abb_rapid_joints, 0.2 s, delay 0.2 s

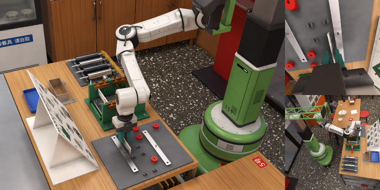R joints 22 75 -106 99 72 -77 -9, 821 200 860, 0 0 -100, 100 1 0, 20. Torso joints 471. Base. Camera 1322 1177 1953, -40 -68 -61, -88 46 6
MoveAbsJ [21.9,75.1,-105.7,99.1,72.4,-77.5,-9.3], vmax, fine, tool0;
g_MoveTo 19.9;
Set_torso [471.0];
Set_base [0.0,0.0,0.0];

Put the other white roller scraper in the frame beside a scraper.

MoveAbsJ [21.9,75.0,-105.7,99.0,72.4,-77.5,-9.4], vmax, fine, tool0;
g_MoveTo 0.0;
